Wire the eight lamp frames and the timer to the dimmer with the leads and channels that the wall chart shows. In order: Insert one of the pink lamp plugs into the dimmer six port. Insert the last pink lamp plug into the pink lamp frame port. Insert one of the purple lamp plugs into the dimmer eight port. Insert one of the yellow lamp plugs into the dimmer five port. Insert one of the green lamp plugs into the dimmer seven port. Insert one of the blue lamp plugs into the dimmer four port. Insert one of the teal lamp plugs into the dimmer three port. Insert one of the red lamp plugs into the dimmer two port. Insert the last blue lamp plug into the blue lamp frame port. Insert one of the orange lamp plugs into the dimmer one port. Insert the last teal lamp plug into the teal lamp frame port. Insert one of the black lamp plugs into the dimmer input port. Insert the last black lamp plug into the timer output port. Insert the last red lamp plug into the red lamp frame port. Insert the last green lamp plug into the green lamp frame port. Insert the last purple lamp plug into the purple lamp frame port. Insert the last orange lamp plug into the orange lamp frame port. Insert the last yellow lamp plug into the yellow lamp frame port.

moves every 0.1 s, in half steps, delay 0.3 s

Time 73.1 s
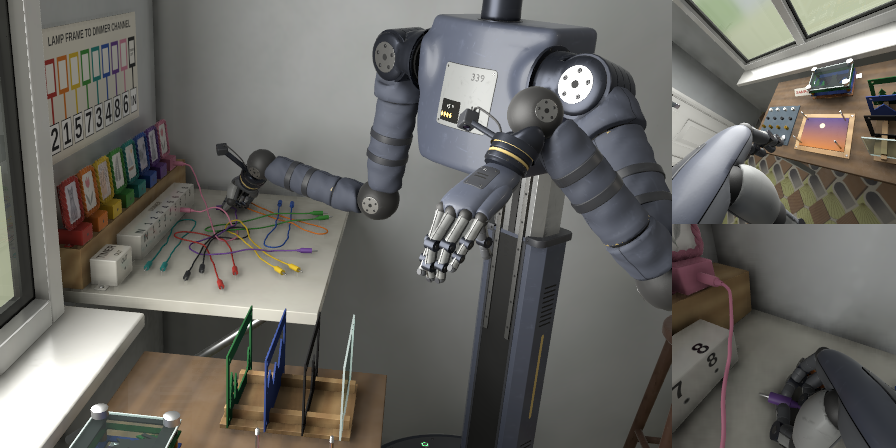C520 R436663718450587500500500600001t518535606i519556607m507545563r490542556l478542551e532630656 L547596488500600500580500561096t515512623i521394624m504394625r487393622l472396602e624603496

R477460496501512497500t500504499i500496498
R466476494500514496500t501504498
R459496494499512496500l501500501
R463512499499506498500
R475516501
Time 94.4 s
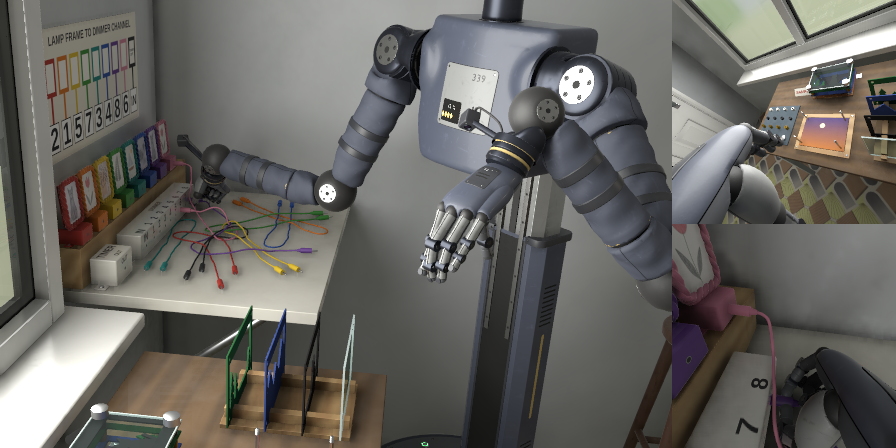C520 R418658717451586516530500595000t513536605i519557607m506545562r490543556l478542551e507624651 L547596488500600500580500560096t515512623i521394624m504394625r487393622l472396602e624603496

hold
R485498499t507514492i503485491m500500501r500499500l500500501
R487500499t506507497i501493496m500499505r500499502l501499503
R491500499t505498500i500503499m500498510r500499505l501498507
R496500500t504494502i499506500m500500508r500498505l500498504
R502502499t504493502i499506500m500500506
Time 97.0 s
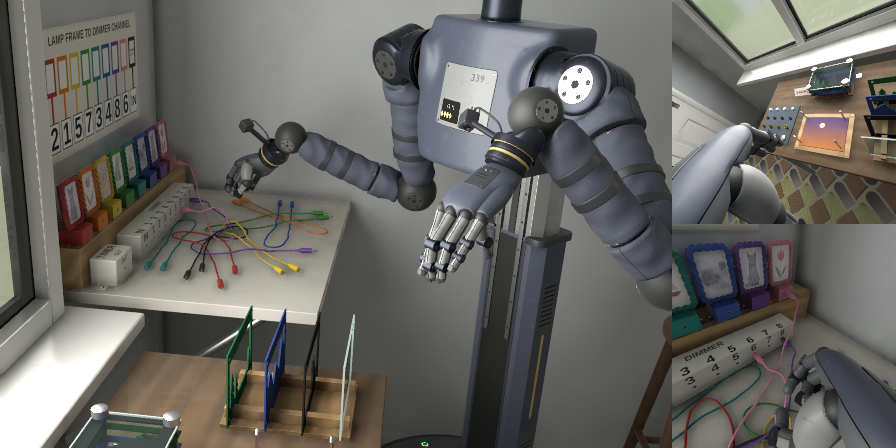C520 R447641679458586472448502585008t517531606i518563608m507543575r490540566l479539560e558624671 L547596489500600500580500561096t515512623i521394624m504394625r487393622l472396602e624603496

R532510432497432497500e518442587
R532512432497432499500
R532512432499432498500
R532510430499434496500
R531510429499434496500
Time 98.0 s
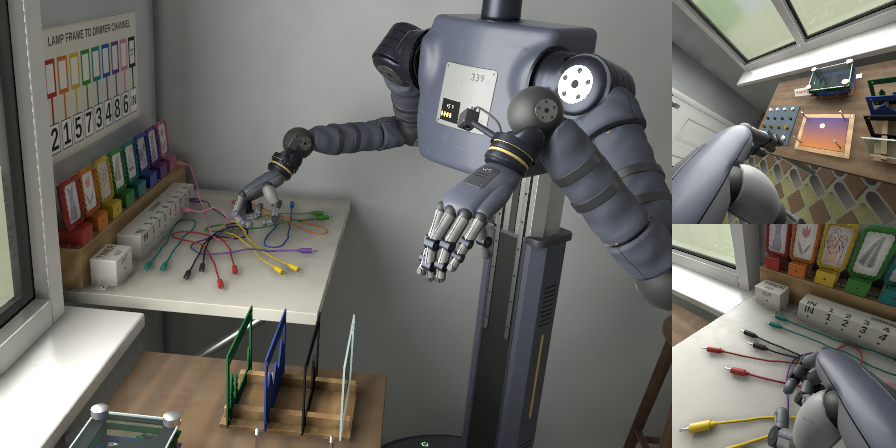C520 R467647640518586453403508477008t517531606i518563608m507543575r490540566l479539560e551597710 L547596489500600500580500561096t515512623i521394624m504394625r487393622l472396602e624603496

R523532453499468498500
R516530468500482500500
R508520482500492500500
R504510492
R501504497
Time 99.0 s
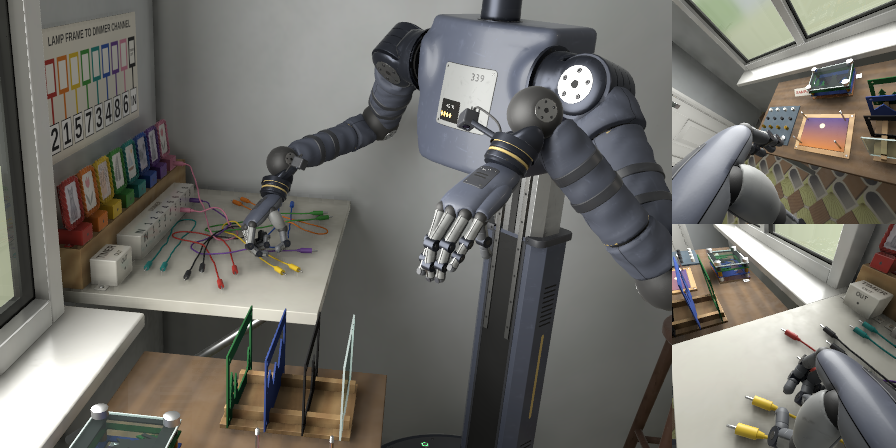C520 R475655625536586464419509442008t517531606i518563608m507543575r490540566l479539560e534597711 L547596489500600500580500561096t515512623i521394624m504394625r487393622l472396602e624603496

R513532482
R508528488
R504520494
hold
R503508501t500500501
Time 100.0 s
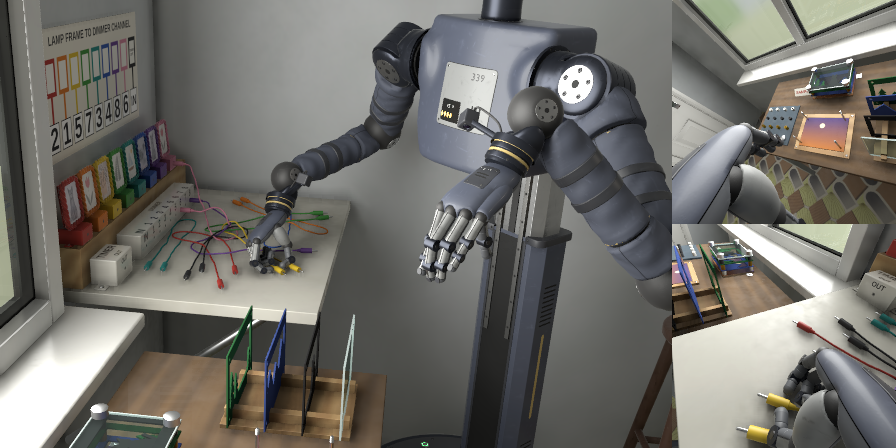C520 R478662620536586464419509442007t518531606i518563607m507543575r490540566l479539560e535602708 L547596488500600500580500561096t515512623i521394624m504394625r487393622l472396602e624603496

Ri501496500
Rt500499500i501495500
Rt500499499i500499499m499500499
Rt500503498i500498498m500500497r500500498l500500498
Rt500507497i500496498r500500497
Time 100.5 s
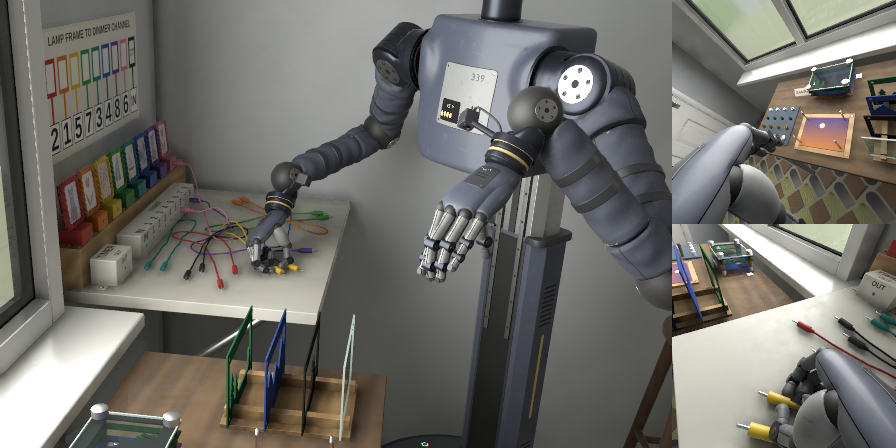C520 R478662620536586464419509442001t518534607i519557608m507543575r490540566l479539560e535602708 L547596489500600500580500561096t515512623i521394624m504394625r487393622l472396602e624603496

Ri501496498m500500497l501500497
Rt500507498i501494498m500500497r500500497
Rm500500497r500500497l501500498
Rm500500497l500500498
Rm500500497r500500497l500500498
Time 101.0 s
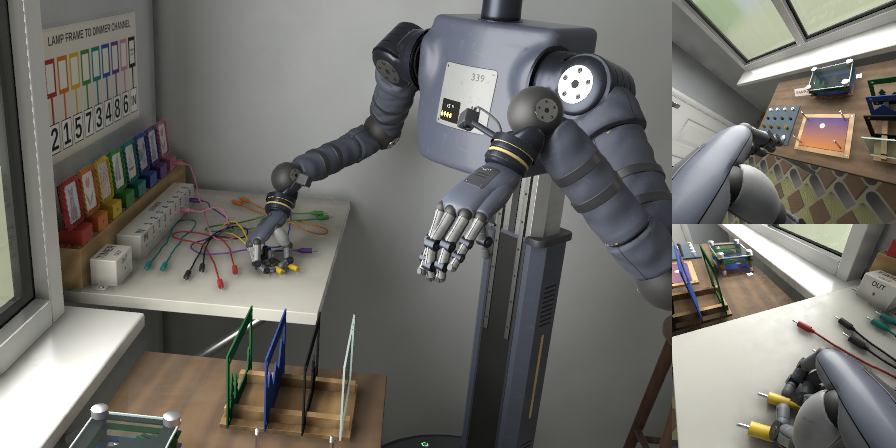C520 R478662620536586464419509442000t518535606i519556607m507544570r491540562l479539557e535602707 L547596489500600500580500561096t515512623i521394624m504394625r487393622l472396602e624603496

hold
Rm500500497r499501497l500501498
R503496501
R501486502502502499500m500500497l500501498
R493470511500512500500
R484456525499524503500t501506497m500501498r500501499l500501499
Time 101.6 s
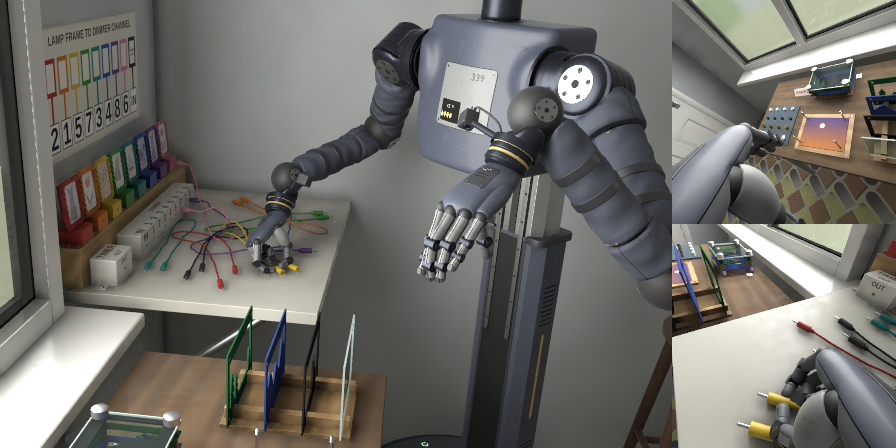C520 R478662620536586464419509442000t518535606i519556608m507544565r490540558l479540553e535602708 L547596489500600500580500561096t515512623i521394624m504394625r487393622l472396602e624603496

R473456542499540503500e559502497
R462460557501554502500e577514482
R456464566501562502500r500502499
R454466566501566502500
R456470566501566504500
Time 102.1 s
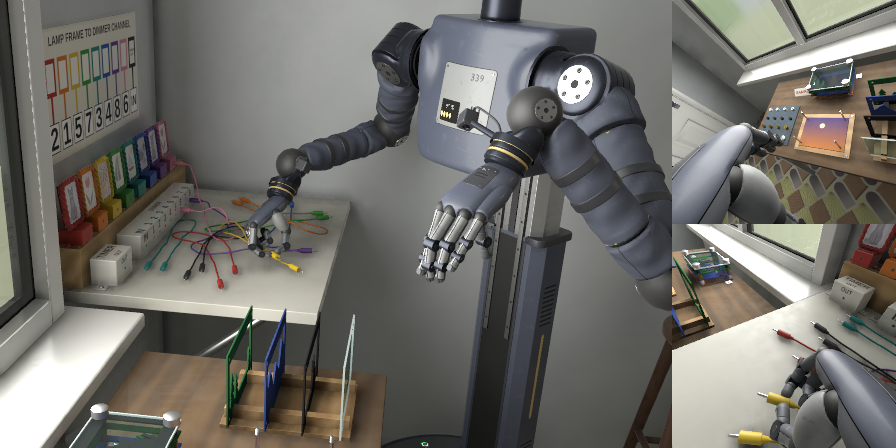C520 R473653627525586457408508463000t518535606i518557608m507545562r490541556l478541551e547602707 L547596489500600500580500561096t515512623i521394624m504394625r487393622l472396602e624603496

R457476563501566504500
R459482560501568504500
R457484557501568502500e508542441
R457486555503568501500e484528470
R457486557503566501500e469526475
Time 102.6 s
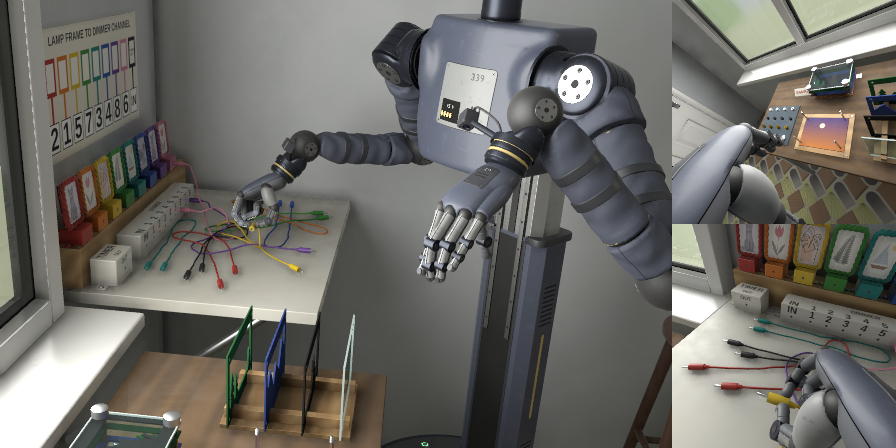C520 R460645645494587451403506523000t518535606i518557608m507545562r490543556l478542551e563612691 L547596489500600500580500561096t515512623i521394624m504394625r487393622l472396602e624603496

R457486555503566503500e458530469
R457486555505568502500e444532465
R456486553504568500500e430534462
R455486551504566500500e422534450
R453492552504564500500e417532444
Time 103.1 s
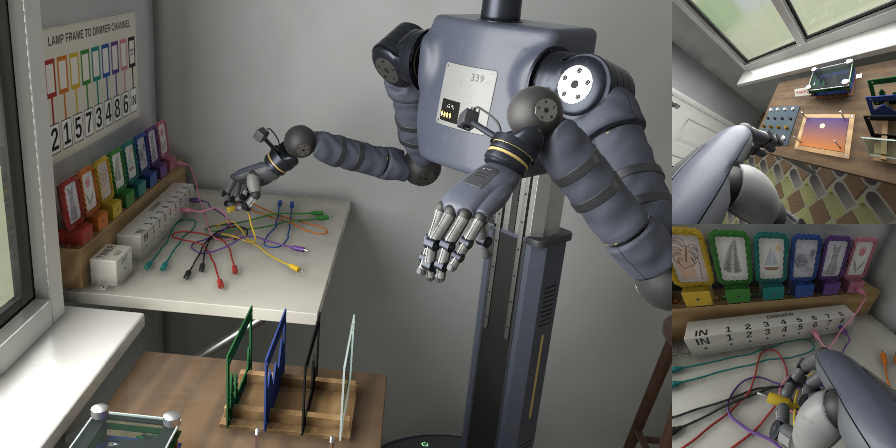C520 R448641661465587466435504576000t518535606i518557608m507545562r490543556l478542551e554620683 L547596489500600500580500561096t515512623i521394624m504394625r487393622l472396602e624603496

R454502554504562499500e418528435 L500500500
R454526554502552499500e429518441
R453550552502542499500e442508460
R455566545502532499500e452502475
R456568536502522499500
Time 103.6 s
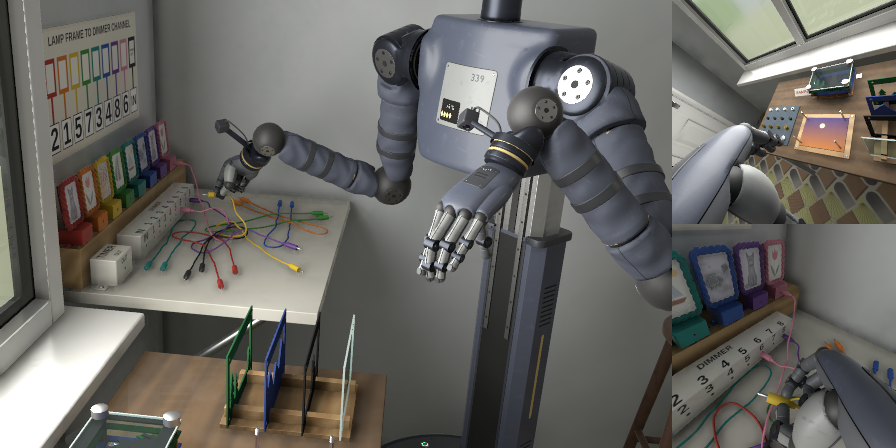C520 R436640677452588493489501599000t518535606i518557608m507545562r490543556l478542551e534627668 L547596489500600500580500561096t515512623i521394624m504394625r487393622l472396602e624603496

R460556524502512499500
R466538513
R478520504
R487508500
R494502500i502493496
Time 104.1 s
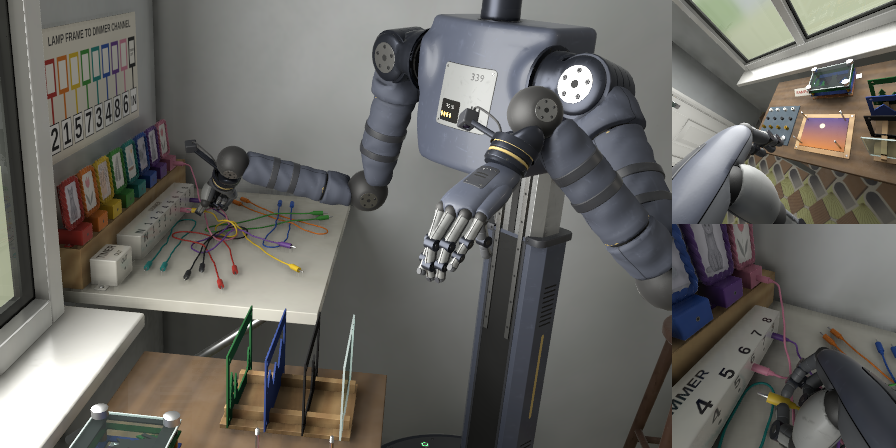C520 R424656687453588505511500599000t518535606i518557608m507545562r490543556l478542551e524627663 L547596489500600500580500561096t515512623i521394624m504394625r487393622l472396602e624603496

hold
hold
hold
hold
hold
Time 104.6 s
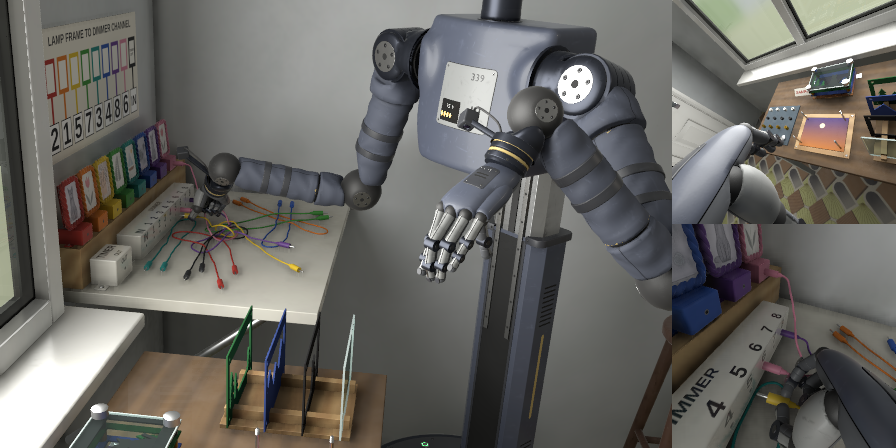C520 R422658687453588505511500599000t518535606i520557608m507545562r490543556l478542551e522627663 L547596488500600500580500561096t515512623i521394624m504394625r487393622l472396602e624603496

hold
R496498500499510498500
R489496500500516496500
R485498499500514496500
R487500499
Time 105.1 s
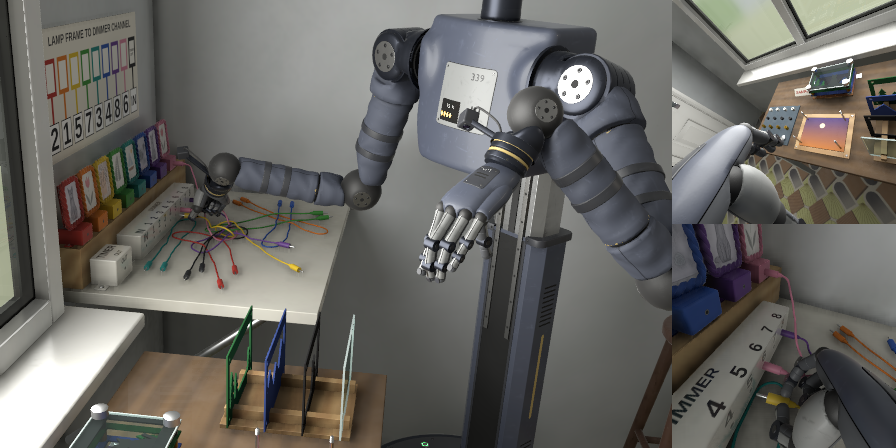C520 R422658687453588506514500599000t518535606i520557608m507545562r490543556l478542551e521627662 L547596489500600500580500561096t515512623i521394624m504394625r487393622l472396602e624603496

R489500500499502498500
R492498501
hold
hold
hold
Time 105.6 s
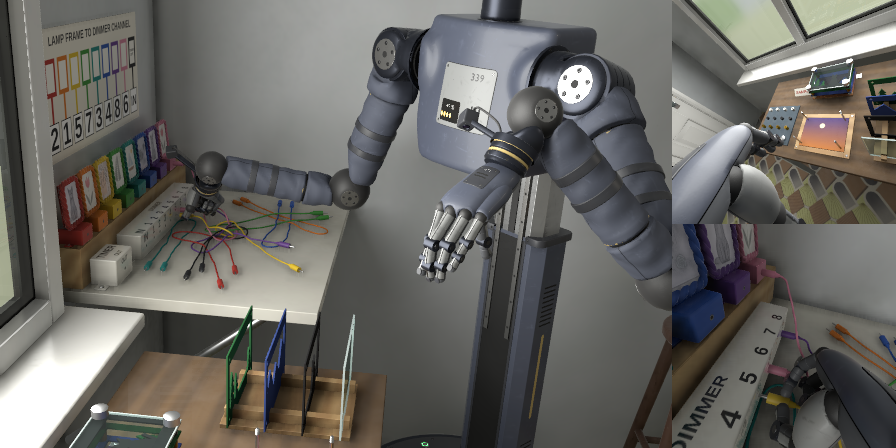C520 R419657687456589509520500598000t518535606i520557608m507545562r490543556l478542551e515626660 L547596489500600500580500561096t515512623i521394624m504394625r487393622l472396602e624603496

R496502501t503510495i501489493m500500501r500500501
R496502501500502500500t503516491i502484489
R494502500500504500500
R492502501500504500500t504518490i503483488
R490500502500504500500r500500499
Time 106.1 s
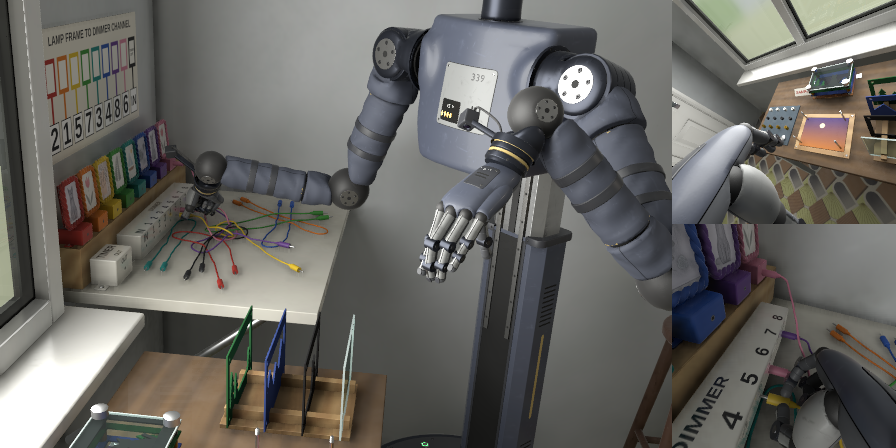C520 R418658687456589509521500598000t517535606i520556608m507545563r490543556l478542551e514626660 L547596488500600500580500561096t515512623i521394624m504394625r487393622l472396602e624603496

R489500504500506500500m500500499
R491500504500506500500
R491498504500506500500
R486498503500506500500
R484500504501506502500
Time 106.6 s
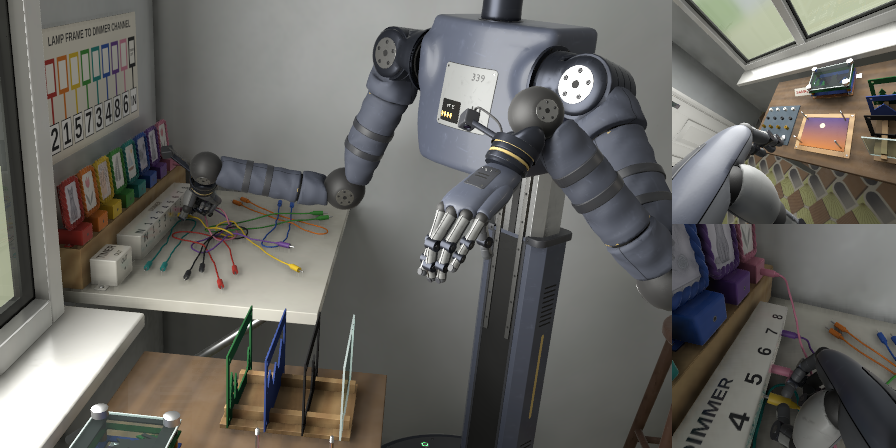C520 R417658687457590511525500597000t517535606i519556608m507545563r490543556l478542551e512625658 L547596488500600500580500561096t515512623i521394624m504394625r487393622l472396602e624603496

R481500505501508502500
R478500504500508500500
R477498502
R477498502
R475498503
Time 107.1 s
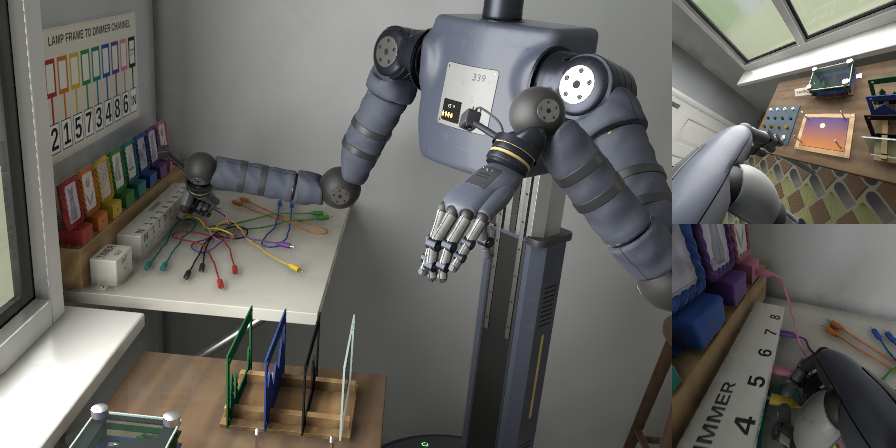C520 R416658687458590514531500595000t516536606i518557608m507545562r490543556l478542551e508624656 L547596488500600500580500561096t515512623i521394624m504394625r487393622l472396602e624603496

R477498502t504517491i504483489
hold
hold
hold
R485500501
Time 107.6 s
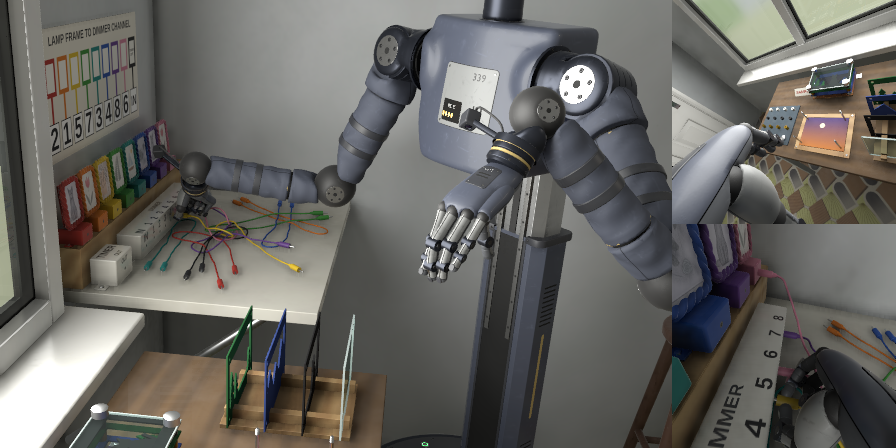C520 R414658687458590514532500595000t514536605i518557608m507545562r490543556l478542551e506623656 L547596488500600500580500560096t515512623i521394624m504394625r487393622l472396602e624603496

hold
hold
R483500500
R481500501
R479500501
hold
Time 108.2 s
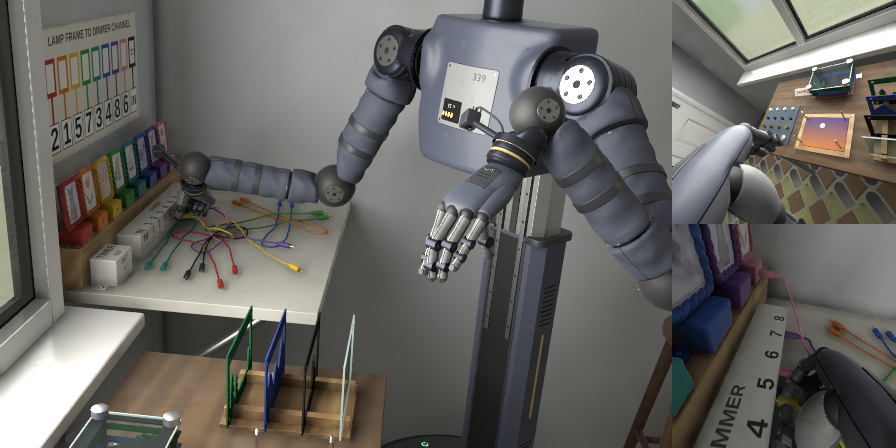C520 R414658687458590515532500595000t514537605i518557608m507545562r490543556l478542551e506623656 L547596488500600500580500561096t515512623i521394624m504394625r487393622l472396602e624603496

hold
hold
R485498499t503508496i502490495
R487498500t501500500i500499500
R491500499t500498500i500501500
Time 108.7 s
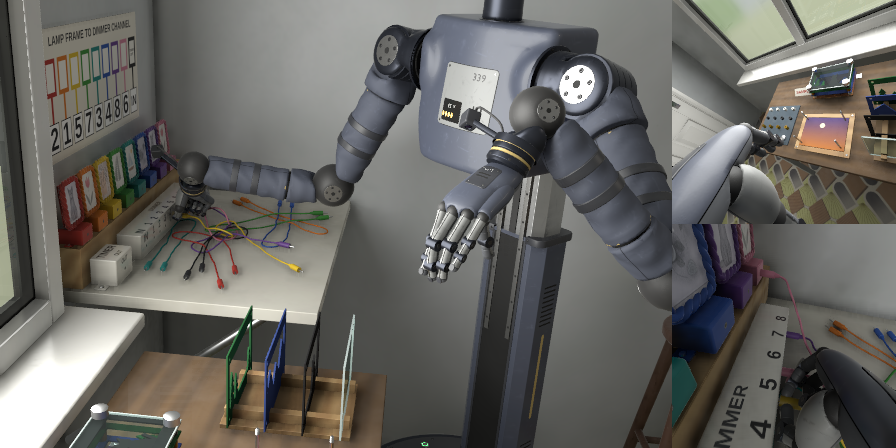C520 R413658688458590515532499595000t513537605i518557608m507545562r490543556l478542551e505623656 L547596488500600500580500561096t515512623i521394624m504394625r487393622l472396602e624603496

R499502498500500500500t501497501i500503499
R506502498t500496501i500503499
R508500499t500497500
Rt500500499
hold
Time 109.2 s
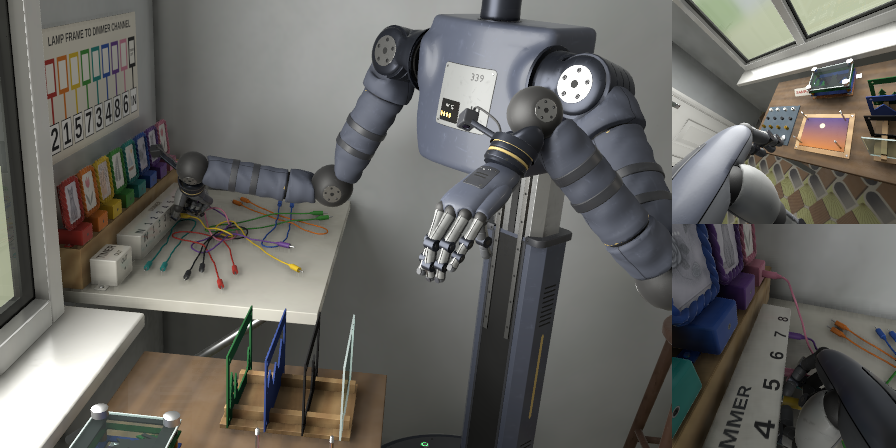C520 R413658687458589514532500595004t514534606i518560608m507545562r490543556l478542551e506623656 L547596488500600500580500561096t515512623i521394624m504394625r487393622l472396602e624603496

R504502500501496502500t501500500i499502500m500499504r500500503l500499501
R509502501501488504500t503499501i500501500m500499506r500499504l501498505e524508519
R513502501502480506500i500501500m500500506
R516500503501474508500m500500505
R514500503500478506500r500500502l500500502
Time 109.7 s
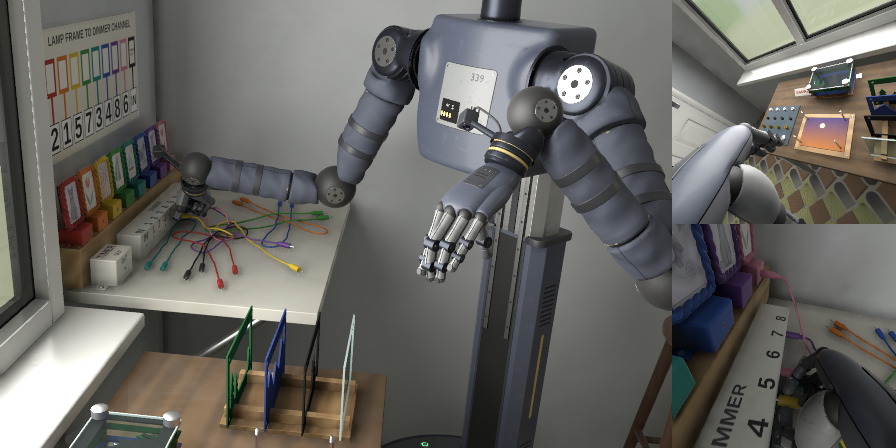C520 R414658687456589513528499596005t515533606i518562608m507544566r490542558l478540553e509624657 L547596488500600500580500561096t515512623i521394624m504394625r487393622l472396602e624603496

R510502503500484504500
Ri499502501r500500502
R501502502r500499501
Ri499503501r500499501
hold
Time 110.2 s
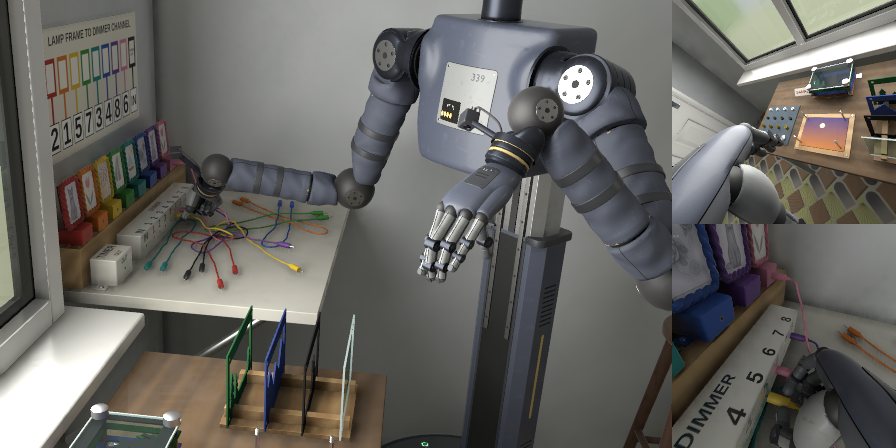C520 R417658687450586506511500599005t516533606i518561607m507544571r490542562l478540557e518626663 L547596488500600500580500561096t515512623i521394624m504394625r487393622l472396602e624603496

Rt501504500i500497501m499500503r500499504l500499502
Rt501505500i500496500
Ri501495500m500500503
Rt500498500i500499500
Rt501500499i501497499m500501500r500500499
Rt501504497i501495497m500500497r500500497l501501498
Rt501507496i501494496l501501497
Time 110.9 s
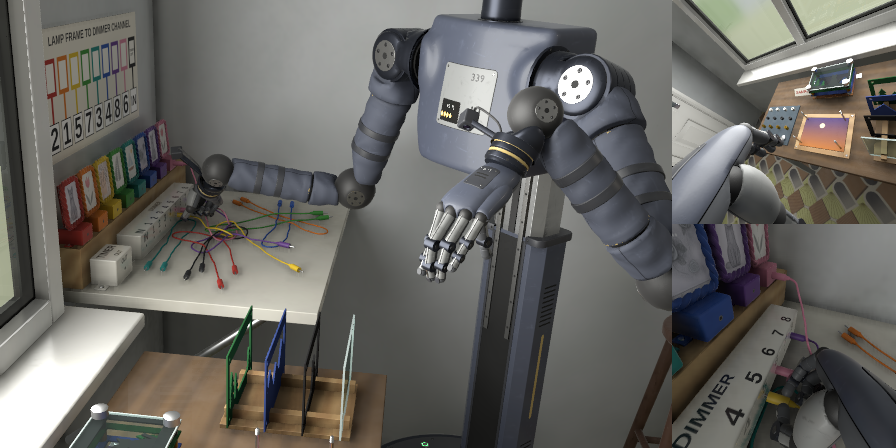C520 R417658688450586506512500599000t517535607i518558608m506543574r490540566l478539559e519626663 L547596488500600500580500561096t515512623i521394624m504394625r487393622l472396602e624603496

Rt501506497m500500497r500500497
Rt501507497i501494497m500500497r500500497l501500498
Rm500500497l500500498
Rm500500497r500500497l500500498
Rt501508496i502492496m500500497l500500498
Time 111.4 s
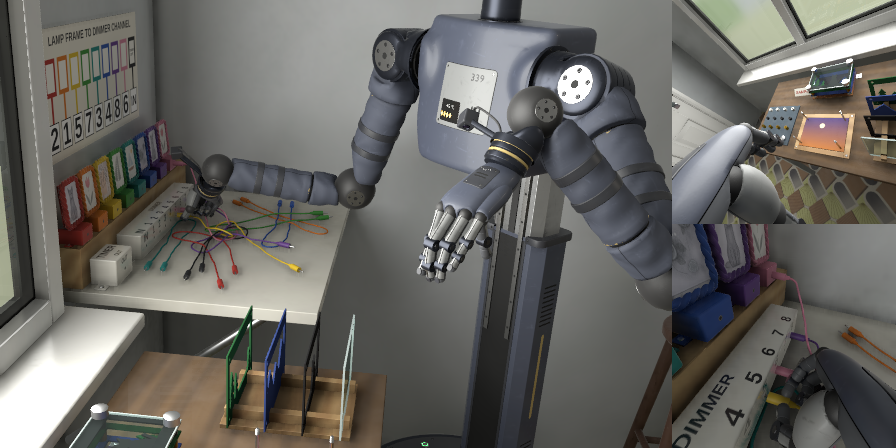C520 R417658688450586506512500599000t518535605i519557607m506544571r491540563l479540556e518626663 L547596488500600500580500561096t515512623i521394624m504394625r487393622l472396602e624603496

Rt502514493i503487493m500500497r499501497l500501498
R498500501500502500500t502517491i503484490m500500497
R496500501t502516491i503485491r500501498l500501498
R494500500500504500500t502513493i503487492m500501498r500501498
R492500501500506500500t502515492i503486491l500501499
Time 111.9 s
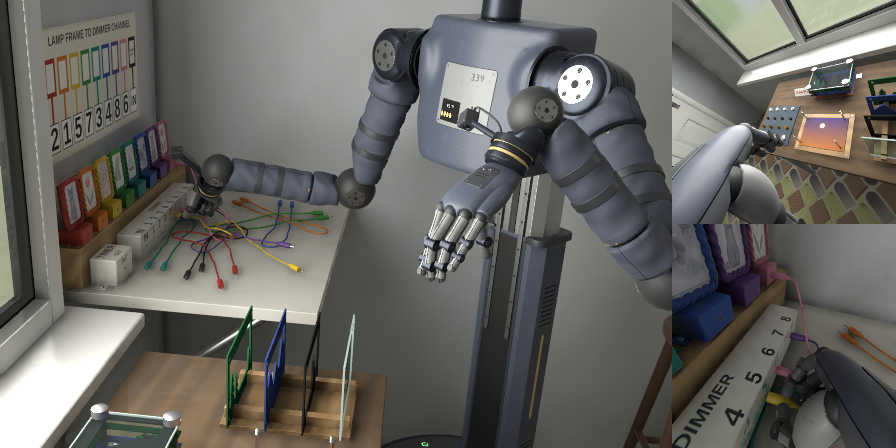C520 R417658688450586506512500599000t517536606i518557608m506544566r490541559l479540553e518626663 L547596488500600500580500561096t515512623i521394624m504394625r487393622l472396602e624603496

R492500501500506500500t503517491i504484490r500501499l500501499
R490500502500504500500t503517490i504483489r500501499
R488500502501504502500r500501499
R485500501501506502500
R485500501500508500500
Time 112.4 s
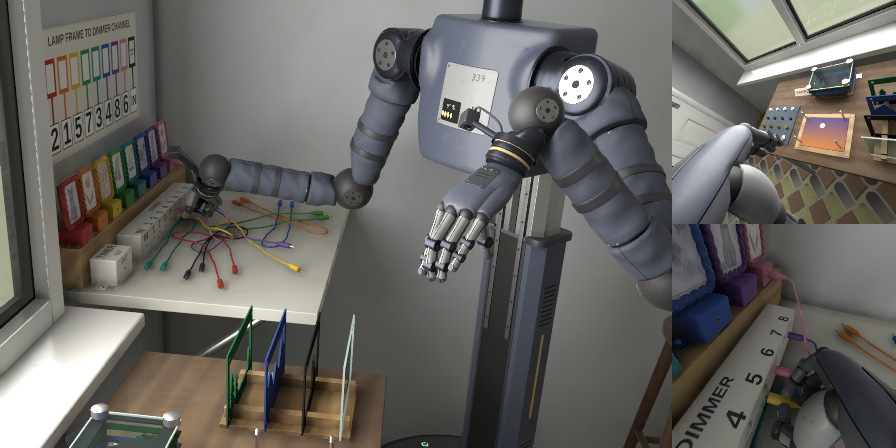C520 R417658688451587508516500599000t516536606i518557608m506545563r490542556l478542551e516626661 L547596488500600500580500561096t515512623i521394624m504394625r487393622l472396602e624603496

R483500500500508500500
R479500501500506500500
R477500502
R481500501
R481500501
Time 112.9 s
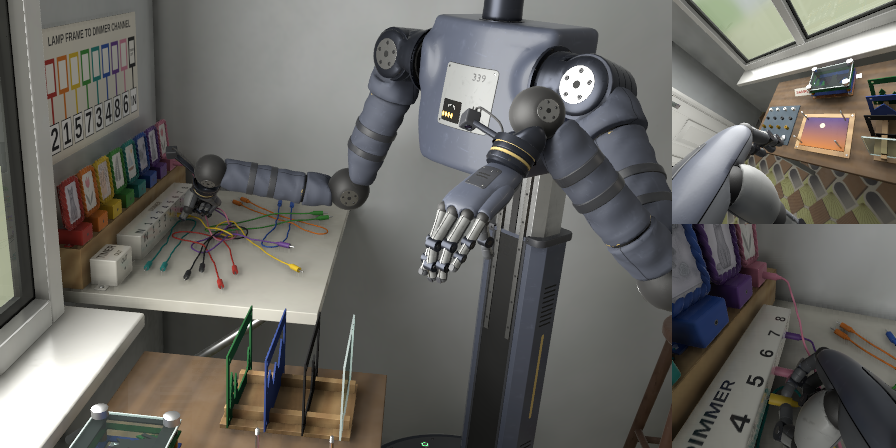C520 R416658687451586511523500597000t515536605i518557608m506545563r490543556l478542551e513625659 L547596488500600500580500561096t515512623i521394624m504394625r487393622l472396602e624603496

R479500501
hold
hold
Rt505512494i503486492
R485502501t502504498i501495497
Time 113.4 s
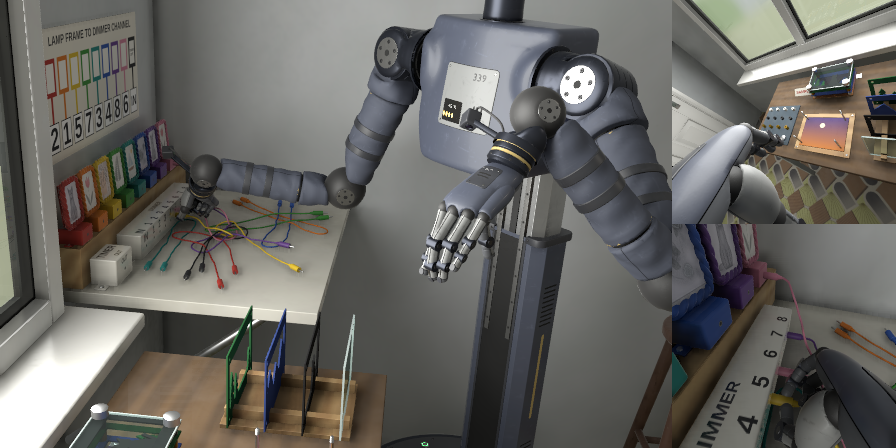C520 R415658687452587512524500597000t514537605i518557608m506545563r490543556l478542551e512625658 L547596488500600500580500560096t515512623i521394624m504394625r487393622l472396602e624603496

R490502502500500500500t500499500i500501500
R496502501t500498501i500502500
R503502501t500496500i499503500
R507502502t500496500i499503500
R507502502i499503500
R506500500t501500500i499503500
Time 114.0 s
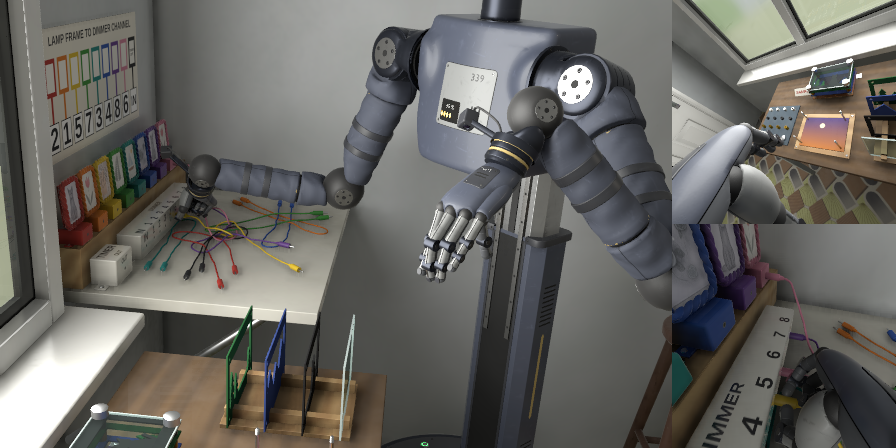C520 R414658688451587512523500597003t513534605i518559608m506545563r490543556l478542551e512625658 L547596488500600500580500561096t515512623i521394624m504394625r487393622l472396602e624603496

R504498500t500501500i499503501
R507494502i499503501
R515482501500498500500
R526470501500492500500e529506519
R545460507497478499500t501499501i500501500m500499503r500499502l500499501e557508538
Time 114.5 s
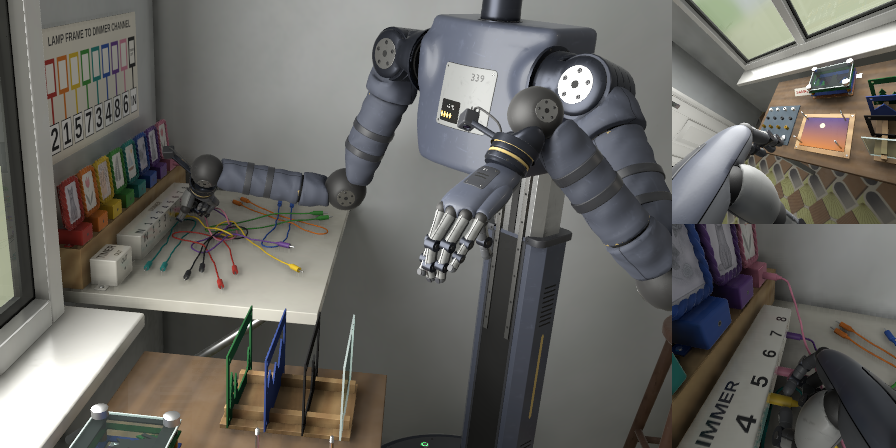C520 R416657687452587512523500597006t514533605i518562608m506545563r490543556l478542551e513626659 L547596488500600500580500561096t515512623i521394624m504394625r487393622l472396602e624603496

R564456512497462499500t502499501i500500499m500500506r500498506l501497503e589504556
R580454515499446498500t503498501m500499507r500499505l501498505e614494575
R585456517499438496500i500499500m500500506r500499503e626476590
R577464518500434496500t502499501i500499500m500500505r500500502l500500502e621458594
R564476517501432497500m500500502r500500502l500500503e610440593
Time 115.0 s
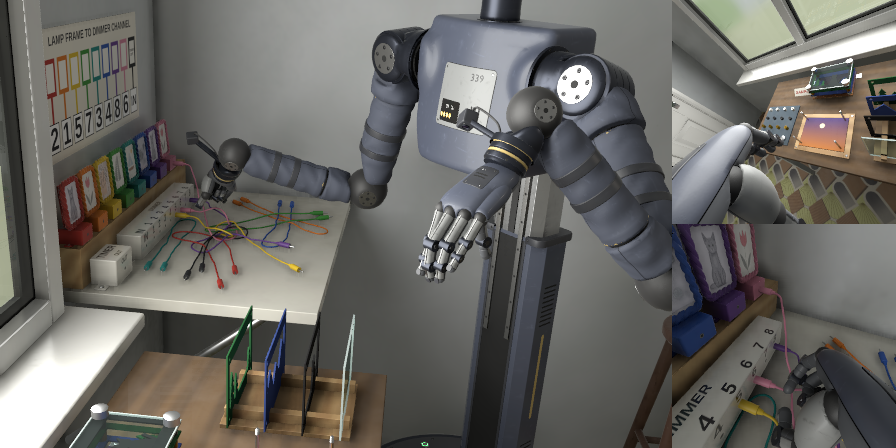C520 R430647689451587498496501600007t515532606i518564608m506544569r490541561l479539554e533626671 L547596488500600500580500561096t515512623i521394624m504394625r487393622l472396602e624603496

R550490513499432498500m500500502r500500502e590428592
R538498511499432496500r500500502l500500503e571416591
R532502511500434496500r500500502e552404592
R530506512501434497500r500500502e535406581
R530508512501434497500e522424558
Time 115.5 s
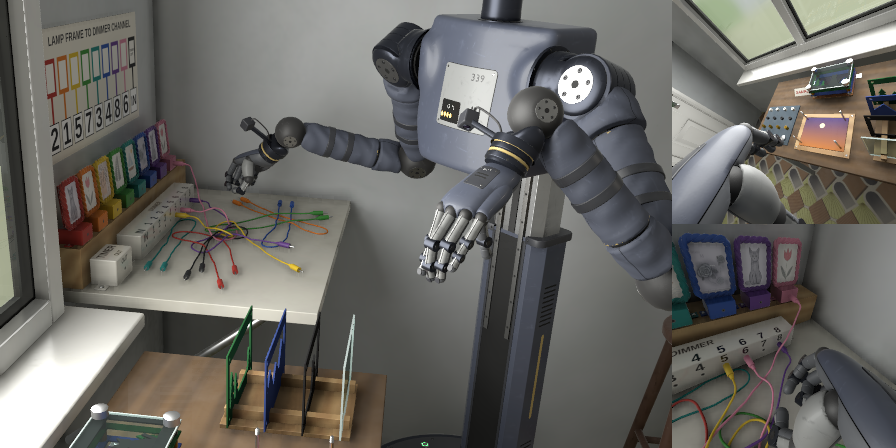C520 R447642692465589471438501578008t517531607i518563608m506543574r490541564l479539558e559610696 L547596488500600500580500561096t515512623i521394624m504394625r487393622l472396602e624603496

R530506512501434497500e510446537
R529506515501434497500e500470522
R528506513502434499500e491500504
R530504510502434499500e481524490
R530504506502432499500e472524493
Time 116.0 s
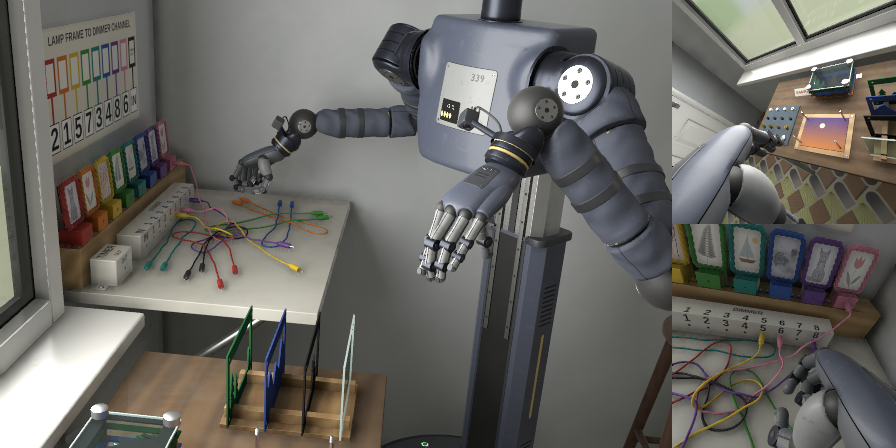C520 R456643695491591458404503527008t517531607i518563608m506544574r490541566l478539559e564592710 L547596488500600500580500561096t515512623i521394624m504394625r487393622l472396602e624603496

R530506506503432501500e465504509
R530506506503432501500e459502511
R531506508504432499500e456506508
R530506506504432500500
R532504505503434501500
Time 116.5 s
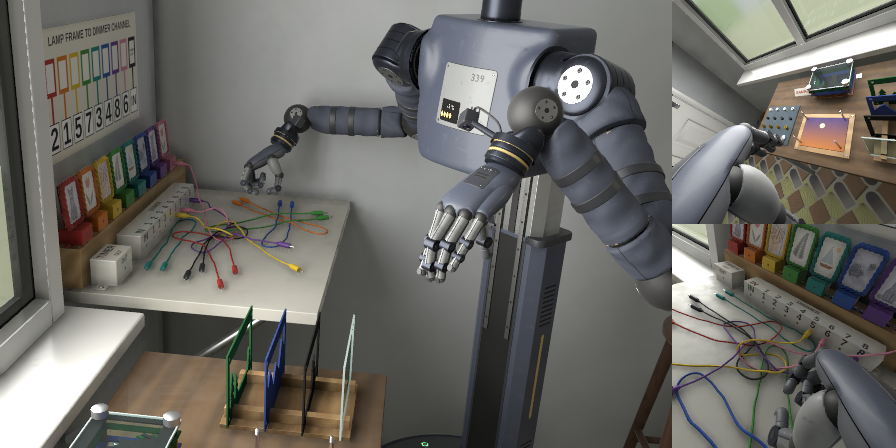C520 R466644697516591463406503466008t517531607i518563608m506544574r490541566l478539559e557595710 L547596488500600500580500561096t515512623i521394624m504394625r487393622l472396602e624603496

R534504504503434501500
R534506504503434501500
R534506504504432500500
R534504504503432501500
R534506504503434501500
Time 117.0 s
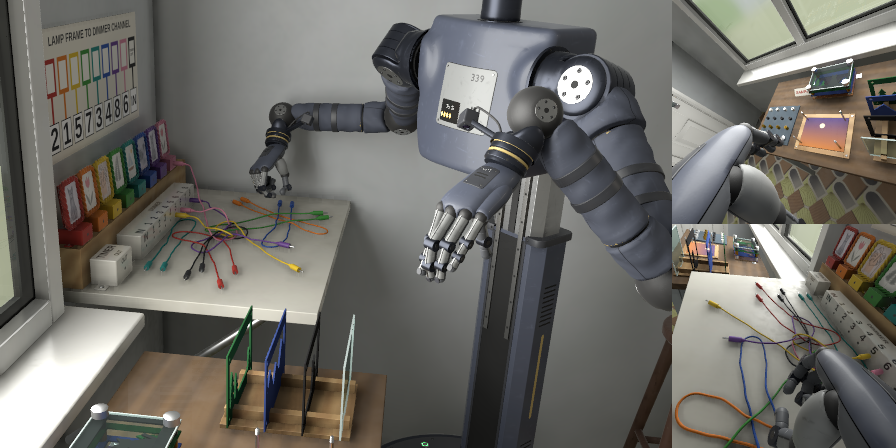C520 R475646699533593482444503417008t517531607i518563608m506544574r490541566l478539559e546592714 L547596489500600500580500561096t515512623i521394624m504394625r487393622l472396602e624603496

R536506504501434502500
R536504504501434504500
R536506506501436504500
R538512505501440502500
R538522505501450502500e499482509
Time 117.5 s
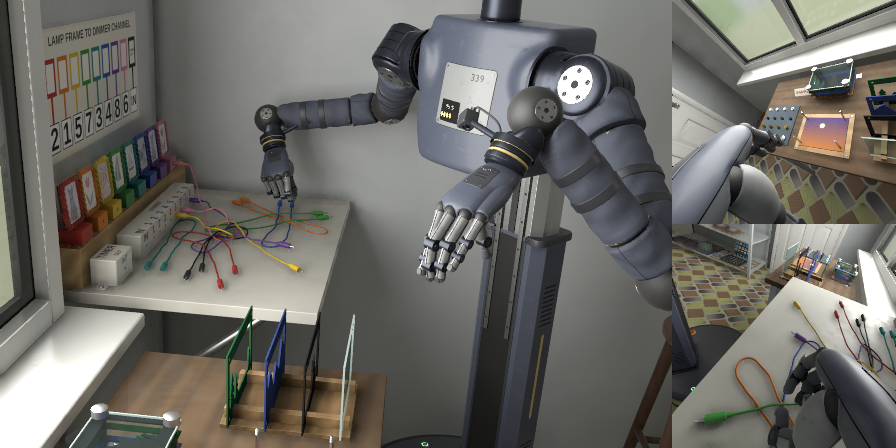C520 R485647701534594506504504400008t517531607i518563608m506544574r490541566l478539559e539587718 L547596489500600500580500561096t515512623i521394624m504394625r487393622l472396602e624603496

R538530505501462502500
R529528504498476501500
R518522504498488501500
R510512503500494500500
hold
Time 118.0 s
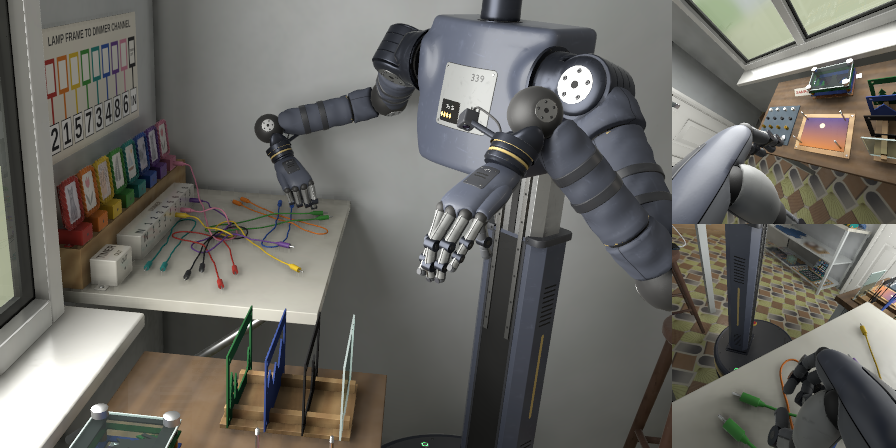C520 R494653703527594519545505411008t517531607i518563608m506544574r490541566l478539559e540583720 L547596488500600500580500561096t515512623i521394624m504394625r487393622l472396602e624603496

hold
R510510505500502500500
R521520509
R524528512
R521530511
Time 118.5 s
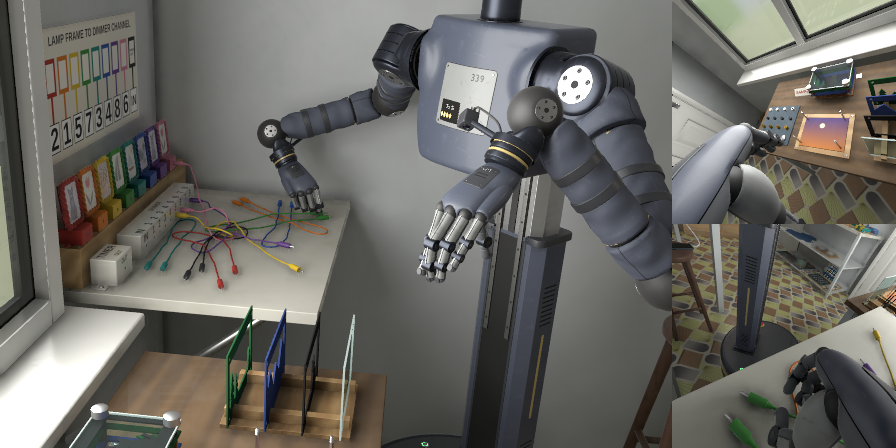C520 R496656704526594520547505412008t517531607i518563608m506544574r490541566l478539559e541584719 L547596488500600500580500561096t515512623i521394624m504394625r487393622l472396602e624603496

R513528506
R505522502
hold
R501506502
hold
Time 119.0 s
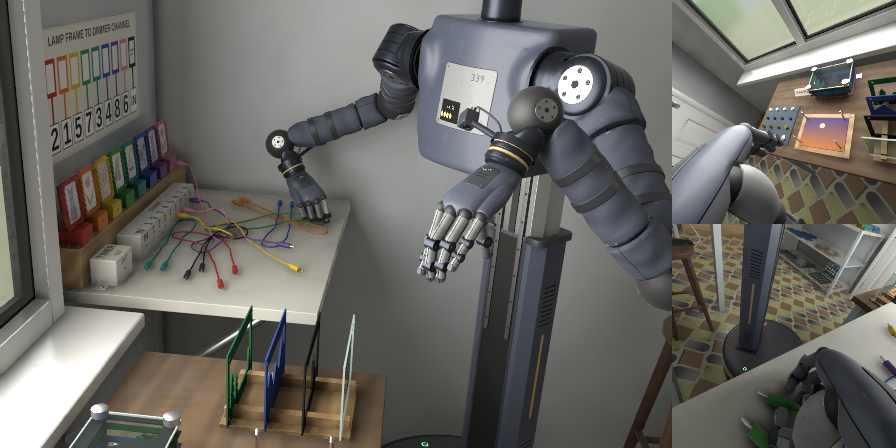C520 R501663706527594519547505412007t517531606i518563607m506544574r490541566l478539559e543585718 L547596488500600500580500561096t515512623i521394624m504394625r487393622l472396602e624603496

Ri500501502
hold
Rt500504500i500498502
Rt500505500i500496501
hold
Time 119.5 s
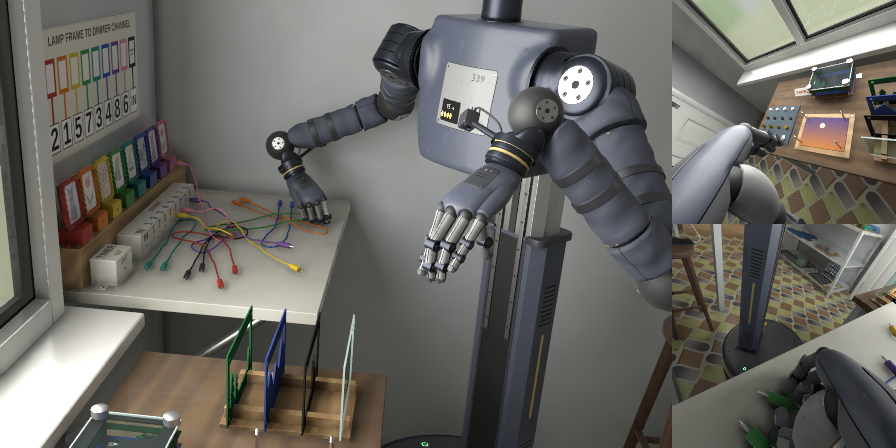C520 R501663706527595519547505412007t518531606i518562607m506544574r490541566l478539559e543586718 L547596488500600500580500561096t515512623i521394624m504394625r487393622l472396602e624603496

Ri500496501
Rt500498499i500500501
Rt500501498i500498499m500500499r500500499l501500499
Rt501504497i501496498m500500497r500500497l501500497
Rt501505497i501495498
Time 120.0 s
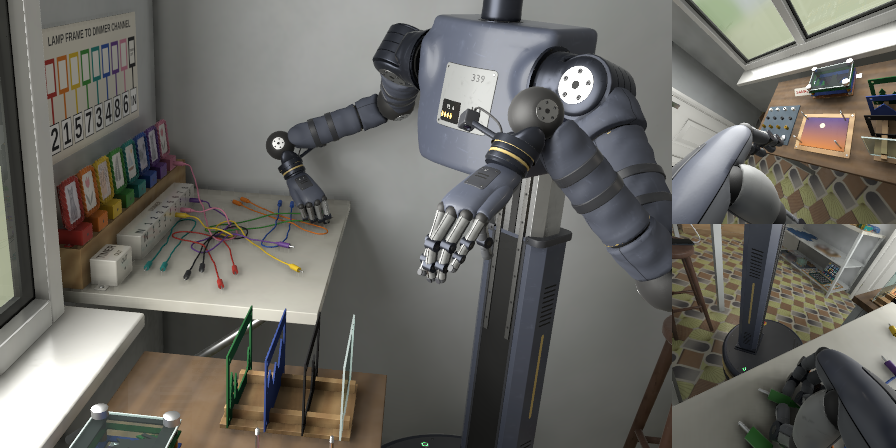C520 R501663706527595519547505412002t518535606i518559607m507544574r490541566l478539559e543586718 L547596488500600500580500561096t515512623i521394624m504394625r487393622l472396602e624603496

Rt501505498m500500497r500500497l501500497
Ri500495499m500500497r500500497
Rm500500497l500500498
Rt500505498m500500497r499500497l500500498
Rt500506498i501495499m500500497l500500498
